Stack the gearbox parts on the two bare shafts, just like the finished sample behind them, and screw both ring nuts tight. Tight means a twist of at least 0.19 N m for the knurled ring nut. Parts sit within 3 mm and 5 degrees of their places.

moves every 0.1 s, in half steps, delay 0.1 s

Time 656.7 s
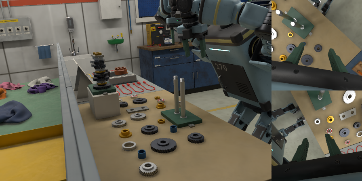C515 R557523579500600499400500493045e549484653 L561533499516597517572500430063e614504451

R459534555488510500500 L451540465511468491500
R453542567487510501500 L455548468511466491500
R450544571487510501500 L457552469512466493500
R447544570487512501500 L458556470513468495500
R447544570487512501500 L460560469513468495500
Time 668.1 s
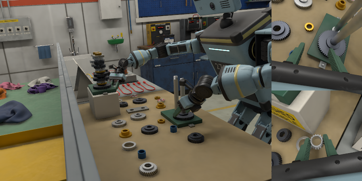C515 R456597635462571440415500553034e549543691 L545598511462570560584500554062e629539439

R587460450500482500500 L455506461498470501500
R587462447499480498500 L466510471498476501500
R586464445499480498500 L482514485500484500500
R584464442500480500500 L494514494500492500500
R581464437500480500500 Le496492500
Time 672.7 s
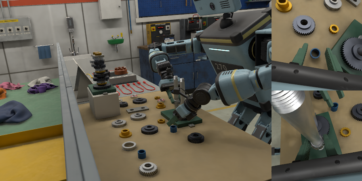C515 R546597543519571432404500473034e532541655 L535605502448571548567500574046e626539440

R500532500 L500530500
R500516500 L500520500
R500510500 L500512500
hold
hold
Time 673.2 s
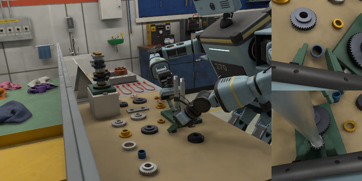C515 R546607543519571432404500473034e533546654 L535612502448571548567500574046e625542441

hold
R500502500
hold
hold
R500504500500500500520 L500500500500500500471
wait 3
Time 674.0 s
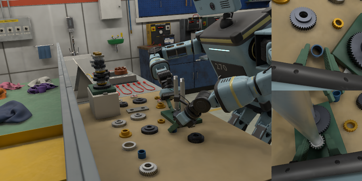C515 R546608543519571432404500473049e533547654 L535612502448571548567500574030e625543441

hold
hold
R499496507 L500492500500498500500
R496488518 L500478500
R487480539 L501452502500494500500
R479474562500504500500 L502422508500486500500
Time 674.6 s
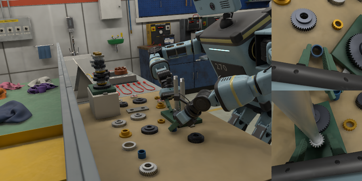C515 R546606545519571432404500473054e533546656 L535610502447571547567500575029e625542441

R471470580500510500500e524474585 L502402512500478500500
R466474587500516500500e533474592 L505396518500472500500
R461480590500518500500e540482590 L505396522500468500500
R459486591502520499500e547486588 L505398525502466499500
R461490586502522499500e549490580 L506398527502464499500
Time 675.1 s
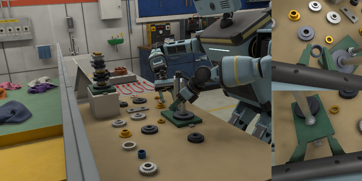C515 R538600566511571430401499484054e540541679 L536585505438571534549501587029e629533439

R465494577500520500500e548494565 L508398530500462500500
R472502557500516500500e536498544 L509402534500462500500
R485514531500510500500e519502522 L511410540502462499500
R495516512 L514428550502462499500
R499508503 L518448565499464498500
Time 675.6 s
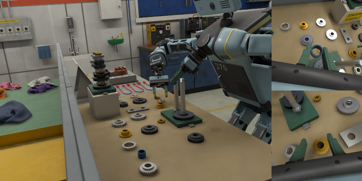C515 R530599584500571429400500500054e551540694 L538558514430570511516500599029e620520444

L523470579499464498500e405442580
L528492592500464500500e399444599
L529508594500466500500e402456612
L525516582500468500500e415472611
L517518559502476499500e441486588
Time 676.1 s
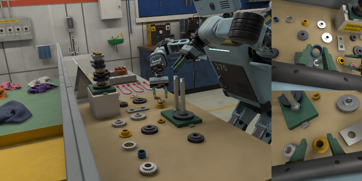C515 R530600584500571429400500500054e551540694 L545551535430571487482500598029e594505467

L511520533502486499500
L507516512500494500500
L501508502500498500500
hold
hold
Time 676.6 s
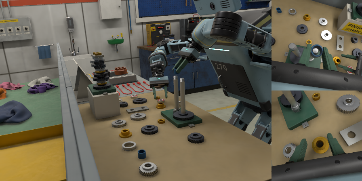C515 R530600584500571429400500500054e551540694 L547555544432570478470500595029e585504480

hold
L495508498
L488516495
L489516497
L497514499
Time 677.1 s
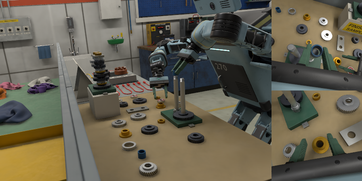C515 R530600584500571429400500500054e551540694 L546557543433571478470500595029e585505480

L501516502
L500520500
L500526500
L500536500
L500552500
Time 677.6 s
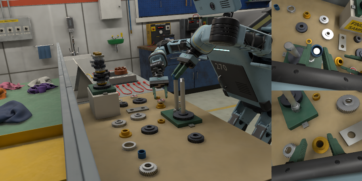C515 R530600584500571429400500500054e551540694 L546563543433571479470500595029e584509480

L500568500e485534510
L500576500e484536513
R498502501 L500576500
R497508499 L500574500
R496516497 L500576500
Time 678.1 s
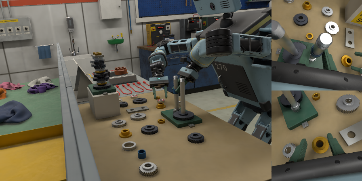C515 R529601585500571429400500500054e551540694 L546582543433571478470500595029e580519482

R496528497 L500576500e489548513
R497536499 L500572500e491542512
R498534501 L500552500
R500528500 L500530500
R500520500 L500516500
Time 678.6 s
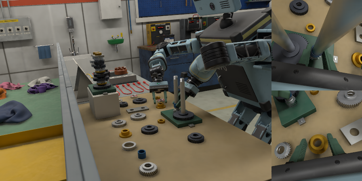C515 R529608584500571429400500500054e550543692 L546600543433571479470500595029e577531484

R498510501 L500510500
R500504500
hold
hold
hold
R500500500500500500471 L500504500500500500540
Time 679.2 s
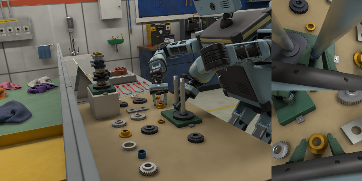C515 R529611584500571429400500500054e550544692 L546601543432570478470500595029e577533485

L500504500500500500540
L500502500502500499537
hold
L500500500500500500500
hold
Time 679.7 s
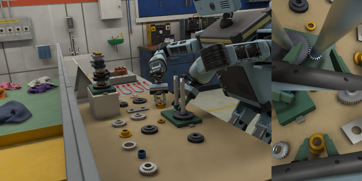C515 R529611584500571429400500500037e550544692 L546602543433571479470500595074e577533485

L506496503
L520488507
L533468509
L541442512e498468513
L536418512e500450509
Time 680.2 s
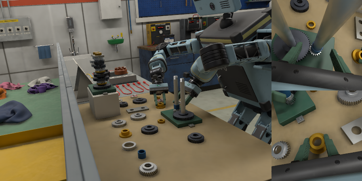C515 R529611584500571429400500500037e550544692 L550598545433571479470500595074e576532486

L524404510e507422508
R500492500e500498500 L512396505e517402502
R500478500500502500500e502488503 L504394503e525414495
R493456488500508500500 L497394495e531432481
R482434467500516500500 L489398483e538440470
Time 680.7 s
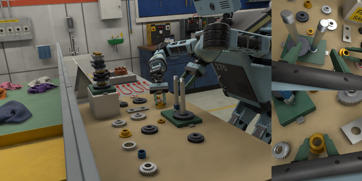C515 R529609584500571430400500500037e550543692 L555572547432570479470500595074e579512486

R476424449500520500500 L474408469e544454455
R471420439500524500500 L459418454e549470443
R468422433500526500500 L445434441e548486439
R468426431498526501500 L437450432e545500441
R469426428498528501500 L432462426e541510445
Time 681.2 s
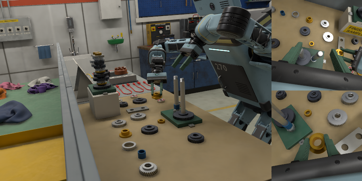C515 R522589571486571431402500520037e543536683 L547549537433571478470500595074e591501473

R473428430500530500500 L431474424e533522452
R482426430500530500500 L431482424e525530459
R495428429500530500500 L430490422
R513430429498532501500 L427494422
R531436432498534501500 L428498423
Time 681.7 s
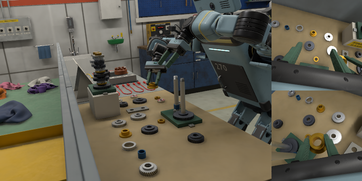C515 R516569551468571438411500546037e534527662 L528542517433571479470500595074e600507460

R552446441500534500500e491454402 L431500424
R571456451500532500500e500450402 L430504422
R582464459498528501500e507458402 L431510424
R589472462500528500500e515460396 L429516425
R585478467500526500500e521462402 L430522427
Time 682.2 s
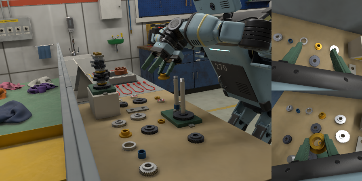C515 R532556536450571450429500570037e532516635 L508543495433571479470500595074e602513456

R577484473500522500500e527468409 L432534428
R557490480500518500500 L435544433
R534502488500512500500 L440558442
R513508495 L451574454
R502504499 L465588467
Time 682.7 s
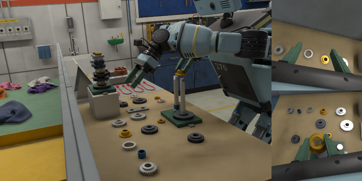C515 R550552529441571461444499583037e538509614 L490553476433571479470500595074e598521458

L478600480e485544506
L492604493e490540503
L497606499
L501606502
L501598502
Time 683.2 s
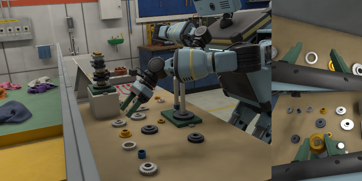C515 R550553529441571461444500583037e538509613 L485580470433571479470500595074e595533459

L501588502
L501570502
L501546502
L501524502
hold
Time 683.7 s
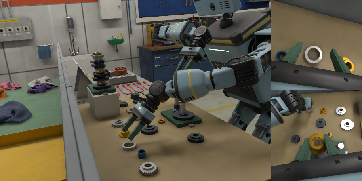C515 R550553529441571461444500583037e538509613 L485601470433571479470500595074e594544461

hold
hold
R500506496
R501514493
R502516495
R501514497
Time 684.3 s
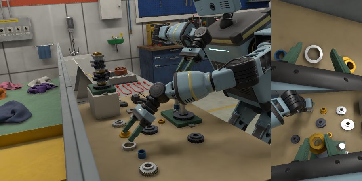C515 R550554528441571461444500583037e538510612 L485602471432571479470500595074e594545461

R502514499 L500500500
R501518502
R501526502
R500534500
R500552500e496524493
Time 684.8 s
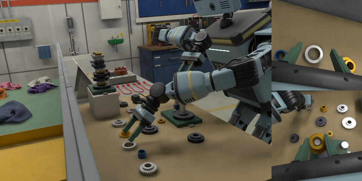C515 R550560528441571461444500583037e538513611 L485602470432571479470500595074e594545461

R503568501499500498500e495530491
R503574501
R503574501 L500502500
R503574501 L501506497e495496503
R503574501 L501516497
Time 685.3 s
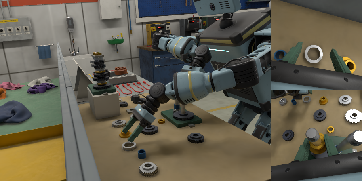C515 R550578528441571460444500583037e537523609 L485602470432571479470500595074e594545461

R503574501 L500526500
R503570501e503542489 L500538500
R503550501e504528491 L500536500
R503530501e501516497 L502528499
R503516501e501508497 L502518499
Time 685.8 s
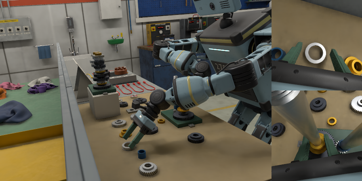C515 R550597528441571461444500583037e537534606 L485610470433571479470500595074e593548463

R503508501 L502512499
hold
hold
L500500500
hold
R502500499500500500527 L500500500500500500471
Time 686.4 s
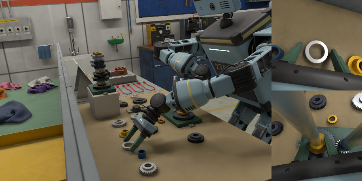C515 R550599528441570460444500583037e537535606 L485613470433571479470500595074e593550463

hold
hold
hold
R501498502 L500496500
R509492509 L500484500
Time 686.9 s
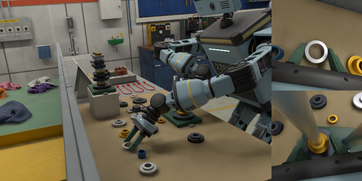C515 R550599527441570460444500583064e537536606 L485612470433571479470500595057e593550463

R522484520 L501466502500504500500
R539470538500502500500 L511438512500514500500
R548462558500506500500 L524418523500522500500
R529468582500516500500e493484520 L539410533500530500500e542446456
R503480601500524500500e490468531 L549416544500536500500e545446457
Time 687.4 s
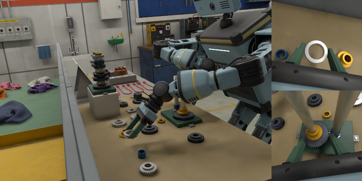C515 R559593538440571462447500585064e537533607 L489598473431571487481500598057e597543458

R479490606502530499500e488456541 L553422551500538500500
R460498605502534499500e491448546 L557430553500538500500
R442504594500536500500e489466559 L556430551500538500500
R428508585500538500500e487490571 L559436552500538500500
R422506582502538499500e487494580 L560436554502538499500
